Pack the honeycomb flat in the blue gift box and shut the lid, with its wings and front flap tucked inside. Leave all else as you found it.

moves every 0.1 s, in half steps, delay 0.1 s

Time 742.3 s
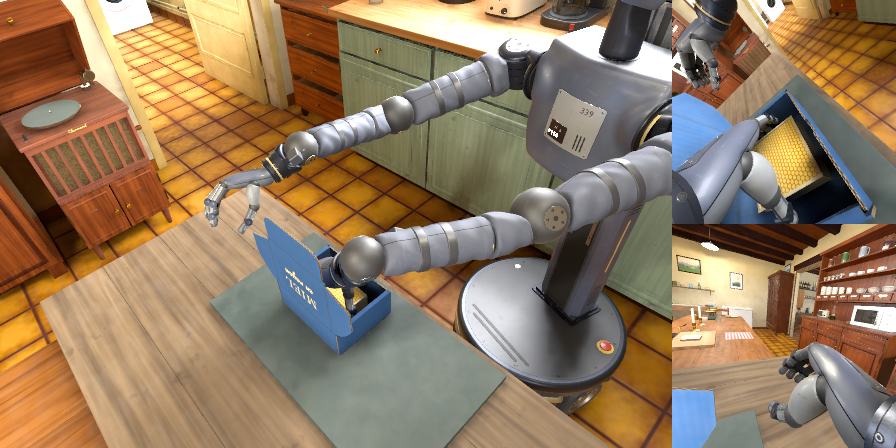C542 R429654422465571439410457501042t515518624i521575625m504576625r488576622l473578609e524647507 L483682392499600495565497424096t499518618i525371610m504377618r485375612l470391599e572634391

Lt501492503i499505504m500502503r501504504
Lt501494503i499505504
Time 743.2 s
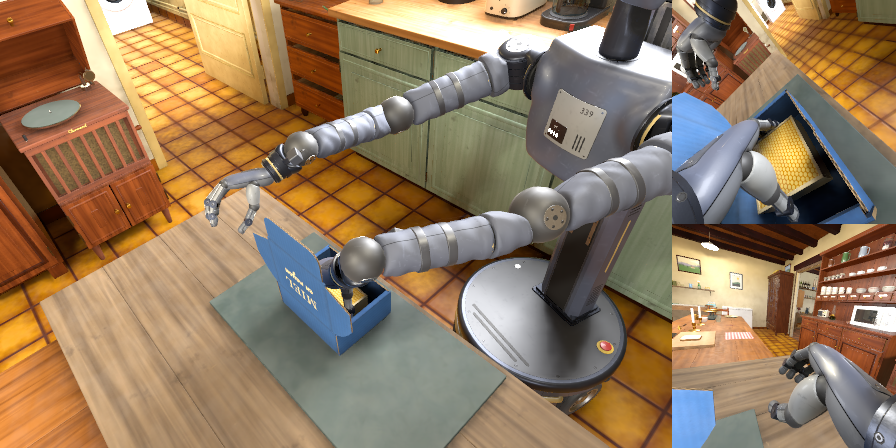C542 R429654423465571439410457501042t515518624i521575625m504576625r488576622l473578609e524647507 L482683392499600496565497424096t501511621i523379617m504378622r486379616l470391599e572634391

L503478499i499503502
L505452504i500500501
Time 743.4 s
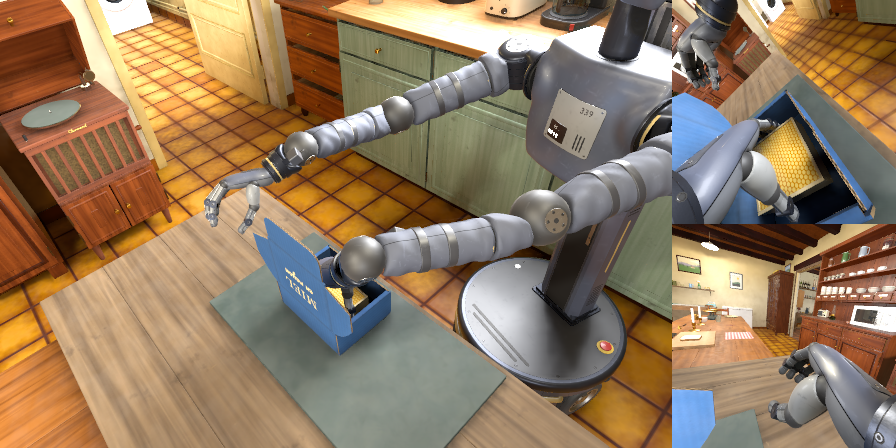C542 R429654422465571440410457501042t515518624i521575625m504576625r488576622l473578609e524647507 L483682392499600495566497425096t501511621i522382618m504378622r486379616l470391599e573635391

L510434508i501497499e508496475
L514424512i501496498e510492472
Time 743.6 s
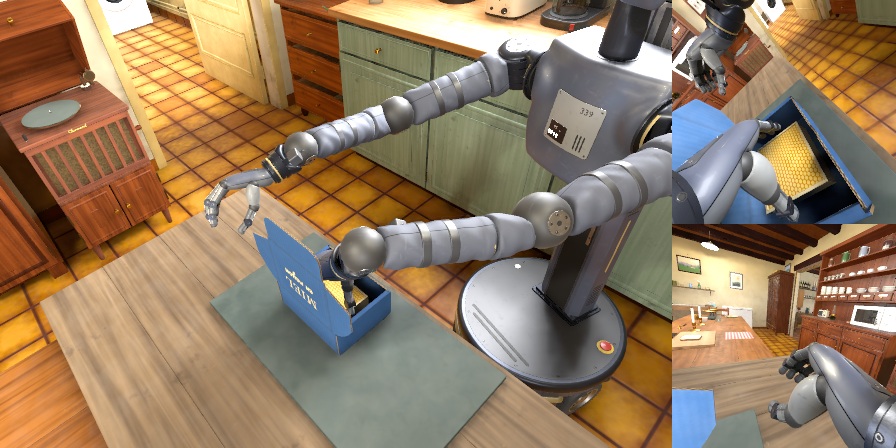C542 R429654422465571439410457501042t515518624i521575625m504576625r488576622l473578609e524647507 L483676392499600495566497425096t501511621i522382619m504378622r486379616l470391599e573635389

L517424516
L514440512
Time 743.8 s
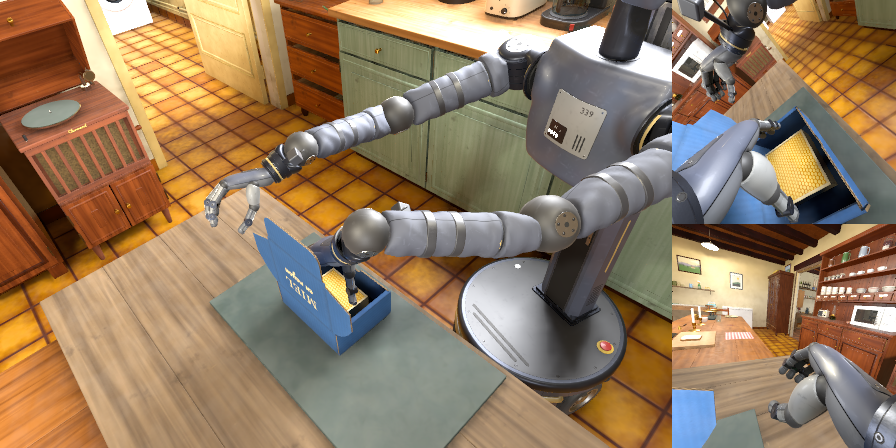C542 R429654422465571439410457501042t515518624i521575625m504576625r488576622l473578609e524647507 L485667394499600495566497425096t501511621i523379617m504378622r486379616l470391599e574634386

L510460508
L507480505
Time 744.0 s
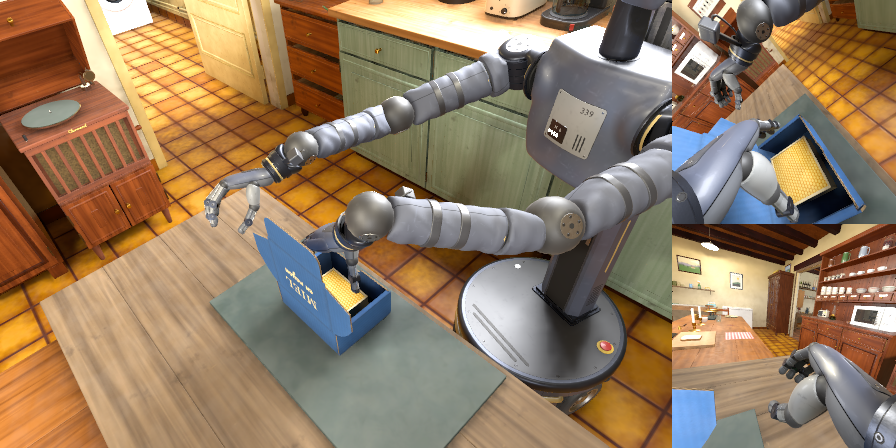C542 R429654422465571439410457501042t515518624i521575625m504576625r488576622l473578609e524647507 L486662395499600495566497425096t501511621i523379617m504378622r486379616l470391599e575633384

hold
L500500500
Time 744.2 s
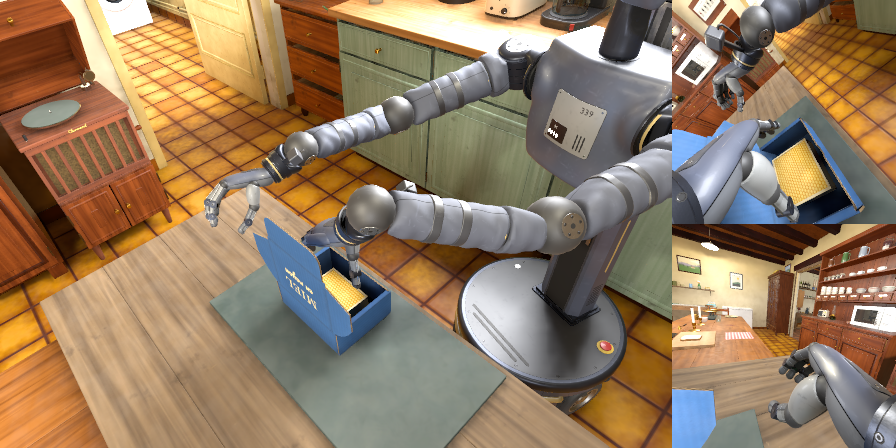C542 R429654422465571439410457501042t515518624i521575625m504576625r488576622l473578609e524647507 L487660395499600495566497425096t501511621i523379617m504378622r486379616l470391599e575633384

hold
hold
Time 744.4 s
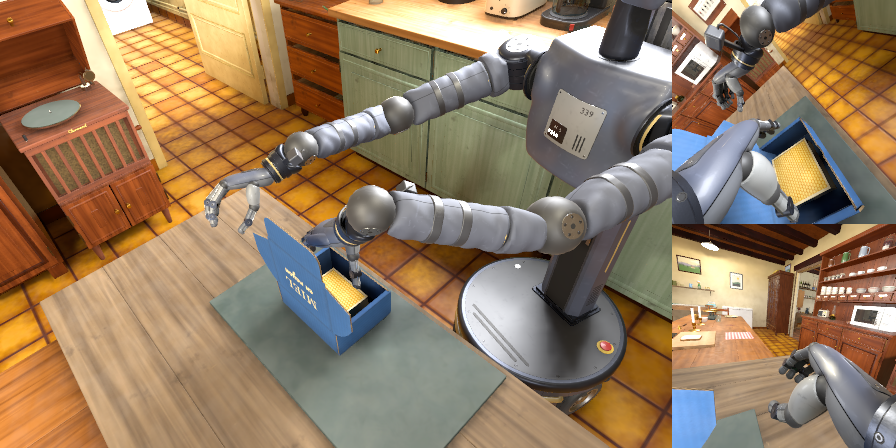C542 R429654422465571440410457501042t515518624i521575625m504576625r488576622l473578609e524647507 L487660395499600495566497425096t501511621i523379617m504378622r486379616l470391599e575633384

hold
R504500502 L504500502 B501500500
R509500504 L509500504 B504500500
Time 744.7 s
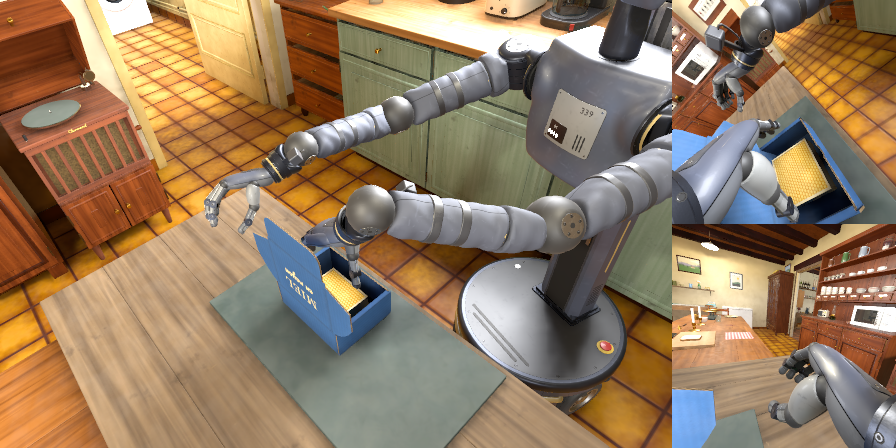C542 R429654422465571440410457501042t515518624i521575625m504576625r488576622l473578609e524647507 L487660395499600495566497425096t501511621i523379617m504378622r486379616l470391599e575633384

R514500508 L515500506 B508500500
R517500507 L518502508 B511500500
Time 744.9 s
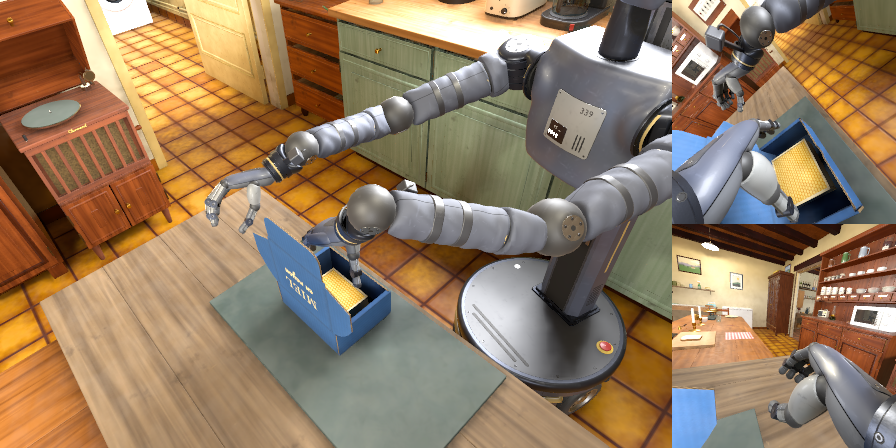C542 R429654423465571440410457501042t515518624i521575625m504576625r488576622l473578609e524648507 L487660396499600495565497424096t501511621i523379617m504378622r486379616l470390599e575634383

R520502508 L520502508 B512500500
R524502510 L524502510 B513500500
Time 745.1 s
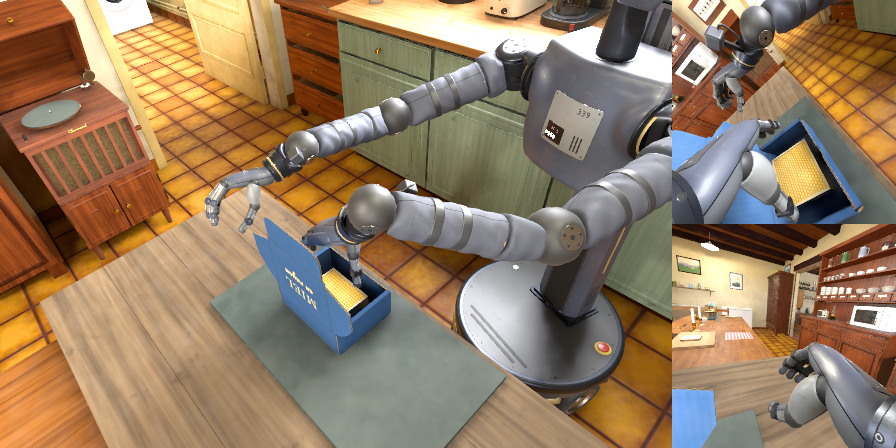C542 R429653423465571439410457501042t515518624i521575625m504576625r488576622l473578609e522649509 L487660395499600495566497425096t501511621i523379617m504378622r486379616l470390599e574637380

R528498511 L528498511 B514500500
R525498513 L525498513 B514500500
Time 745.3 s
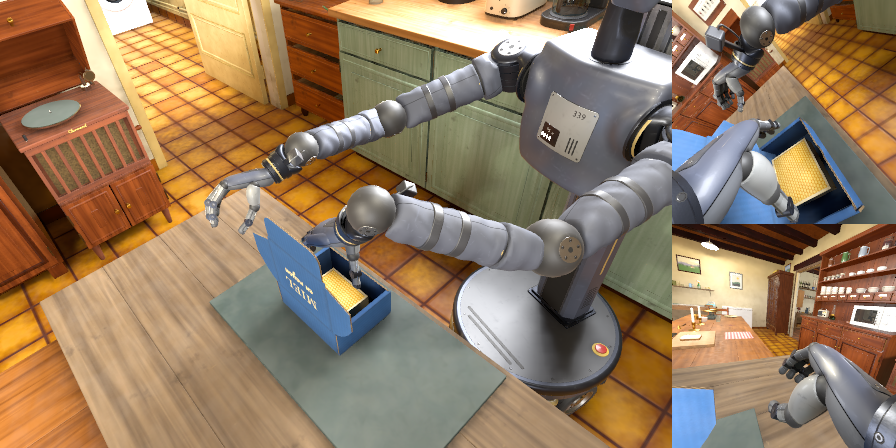C542 R429654422465571440410457501042t515518624i521575625m504576625r488576622l473578609e520651510 L487660395499600495566497425096t501511621i523379617m504378622r486379616l470391599e574640377

R521500511 L521500511 B512500500
R518500508 L518502509 B510500500
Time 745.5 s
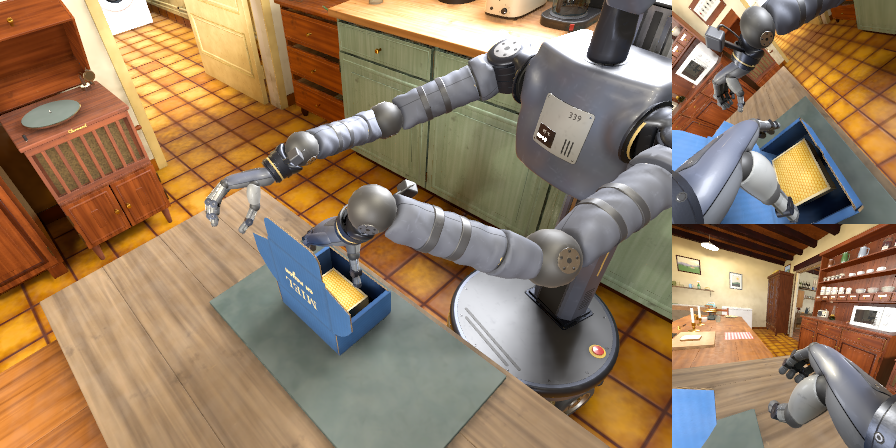C542 R429654423465571440410457502042t515518624i521575625m504576625r488576622l473578609e517653512 L487660395499600495566497425096t501511621i523379617m504378622r486379616l470391599e572643374

R515498506 L515500506 B508500500
R509498504 L509498504 B505500500
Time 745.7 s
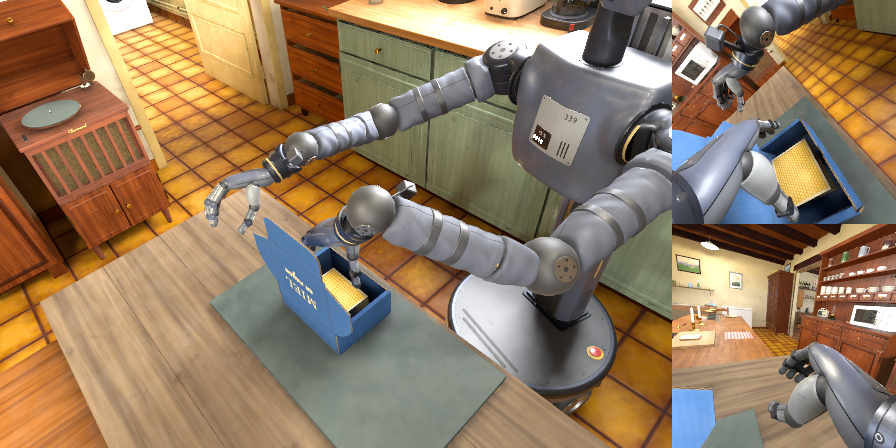C542 R429654423465571440410457502042t515518624i521575625m504576625r488576622l473578609e516654513 L487660395499600495566497425096t501511621i523379617m504378622r486379616l470391599e571644372

L504498502
hold
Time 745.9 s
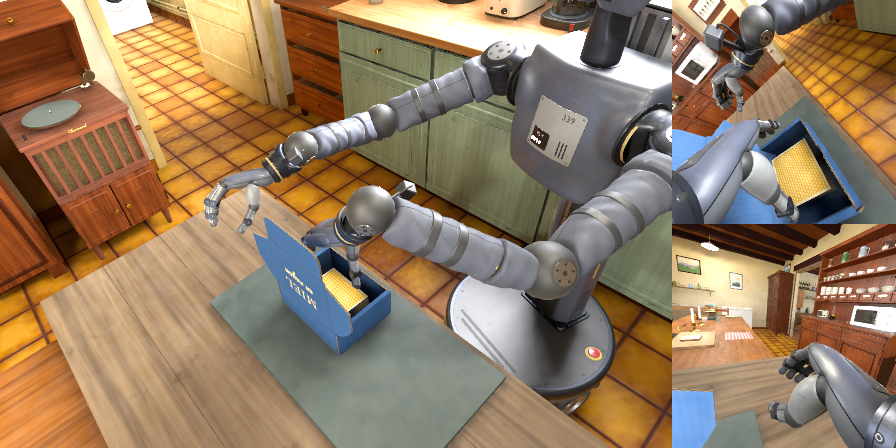C542 R429654422465571439410457502042t515518624i521575625m504576625r488576622l473578609e515655513 L487660395499600495566497425096t501511621i523379617m504378622r486379616l470391599e571645371

hold
hold
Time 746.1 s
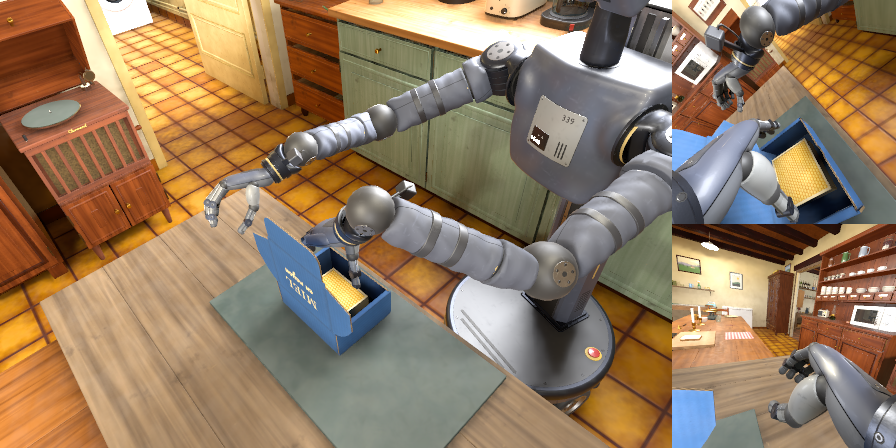C542 R429654422465571439410457501042t515518624i521575625m504576625r488576622l473578609e515655513 L487660395499600495566497425096t501511621i523379617m504378622r486379616l470391599e571645371

L500500500
hold
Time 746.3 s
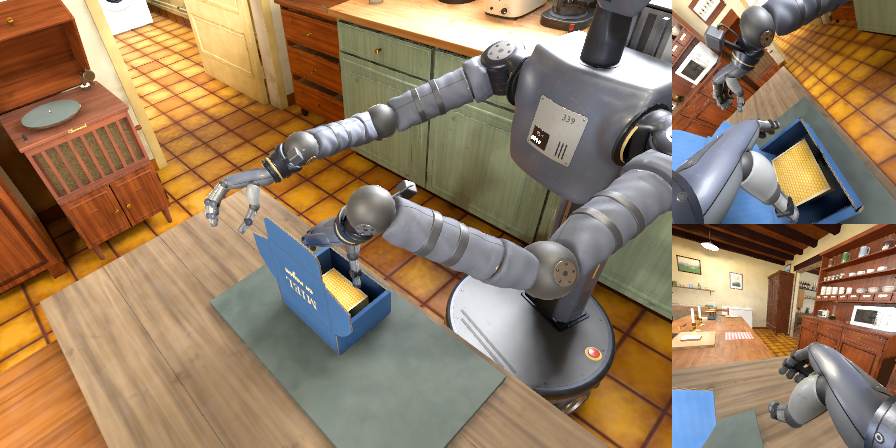C542 R429654422465571439410457501042t515518624i521575625m504576625r488576622l473578609e515655513 L487660395499600495566497425096t501511621i523379617m504378622r486379616l470391599e571645371

hold
L507496494501494503500t507501501i499505503m500510503r502511504l502502501
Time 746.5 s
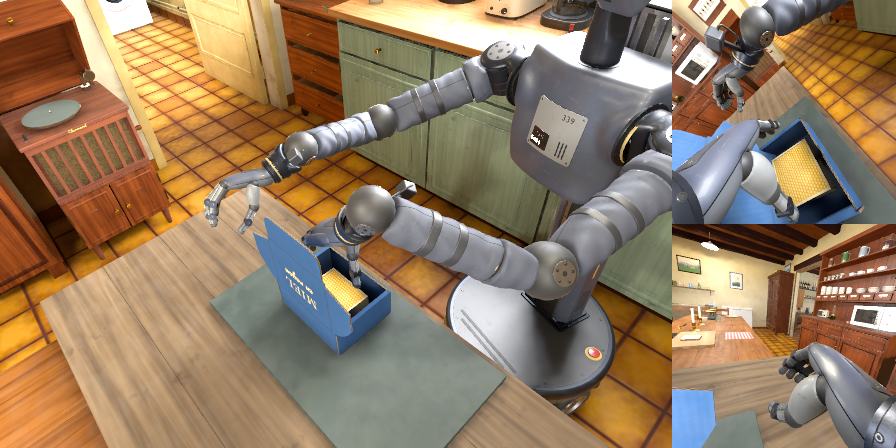C542 R429654422465571440410457501042t515518624i521575625m504576625r488576622l473578609e515655513 L487660395499600495566497425096t501511621i523379617m504378622r486379616l470391599e571645371

R501500498 L512492486504484506500t514493503i498524508m500524503r502521506l502508505
R500502494 L523486477509472510500t513491503i498525508m500524503r501521505l502510506
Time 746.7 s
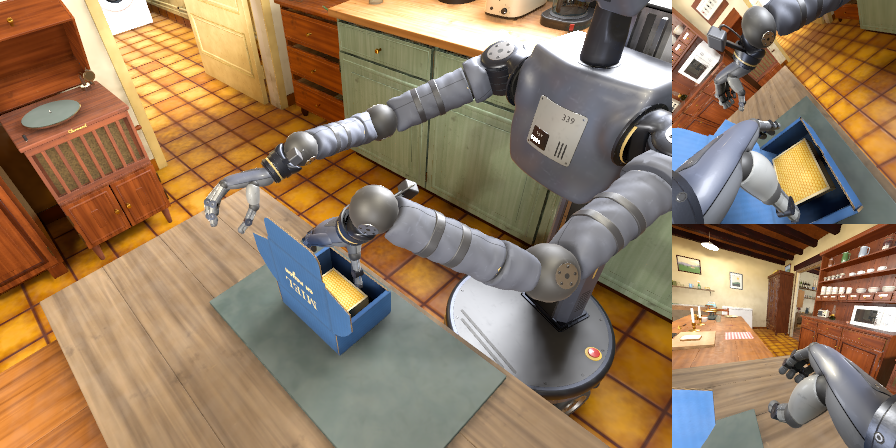C542 R429654423465571439410457501042t515518624i521575625m504576625r488576622l473578609e515655513 L487659395498600496568498427096t505511622i522382619m504384623r487385618l471392599e571646370

R501502492 L533480468514462514500i499517505m500516501l501509505
R502502490 L541474458516452519500t502500500i500507501m500511500r500510500l501506503
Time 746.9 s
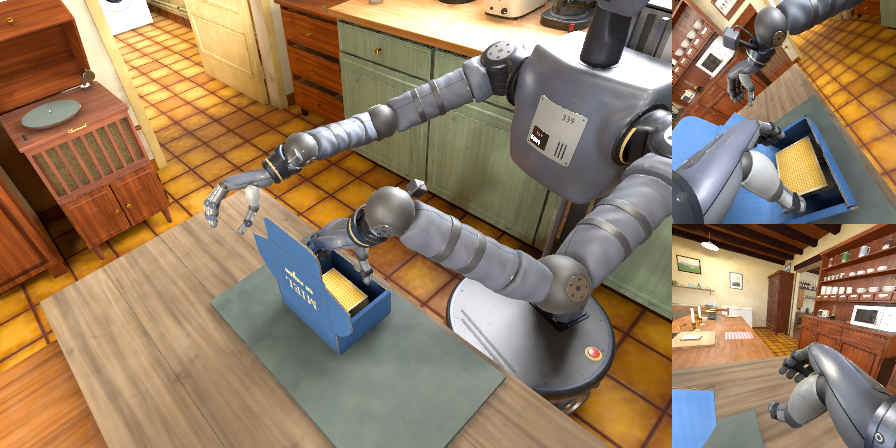C542 R429654422465571440410457501042t515518624i521575625m504576625r488576622l473578609e515655513 L490658392494600499576504436087t514504624i521402625m504401625r487399622l472399604e575649366

R500500489 L545472454517444522500i500511500m500512500r500512500
R500502489 L547474450519440523500t500502500m500512500r500512500
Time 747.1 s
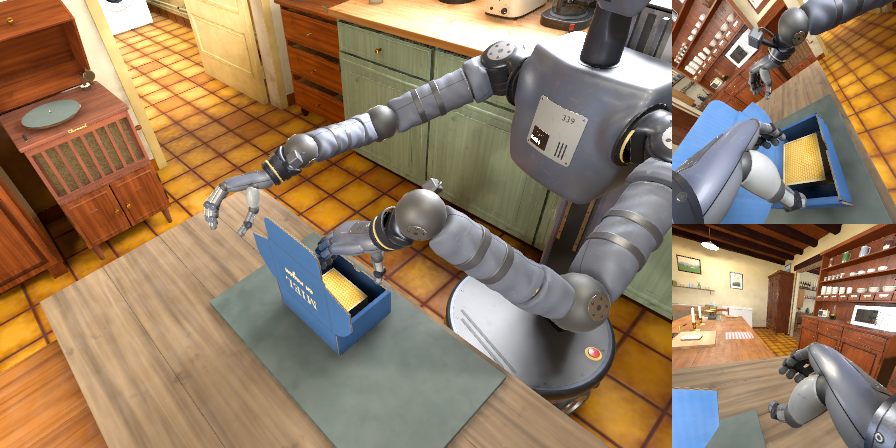C542 R429654421465571440410457501042t515518624i521575625m504576625r488576622l473578609e515655512 L494655387485599503587514452082t515504624i521405626m504407625r487405621l472402605e582655361

R500502489 L544476451519442521500t500499500i500510500m500512500r500512500
R502504490 L540482451519442521500t500490500i500511500m500511500r500512500l500504502
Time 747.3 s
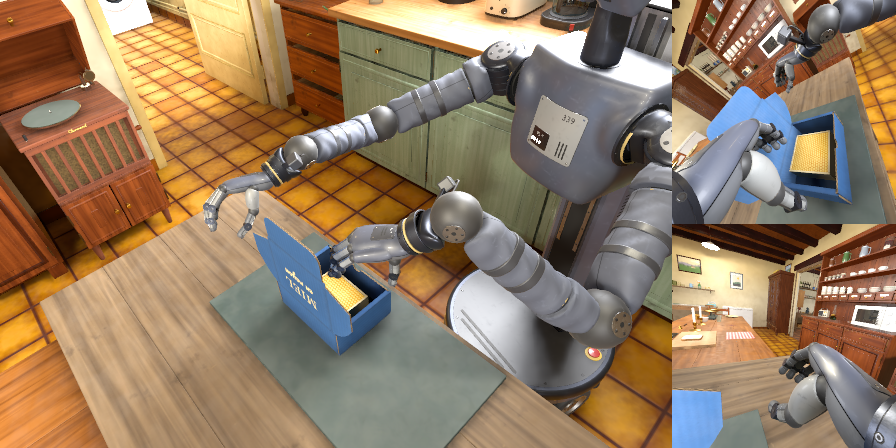C542 R429655420465571440410457501042t515518624i521575625m504576625r488576622l473578609e515655511 L499652382476597506593525474076t515505624i521413625m504415625r487413622l473403606e589661357

R501502492 L533488451519442523500t500488500i500510500m500505500r500506500l500511503
R501502492 L528494449519440523500t500489500i500505500m500504500r500505500l500519503
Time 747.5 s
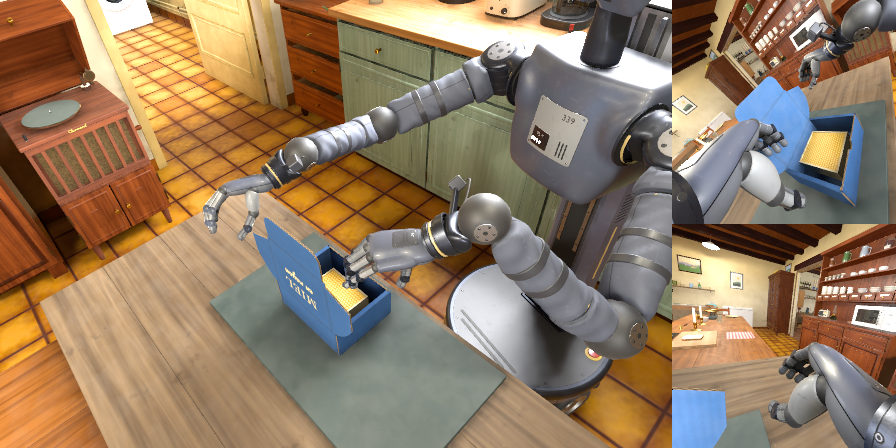C542 R429655418465571440410457501042t515518624i521575625m504576625r488576622l473578609e515655510 L503650376466594506594534497063t515499625i521420626m504422625r487420622l472405607e596665354

R502502490 L524498447519440521500t500489500i500503500r500503500l500510501
R502502490 L522502446519442521500t500489500l500505500
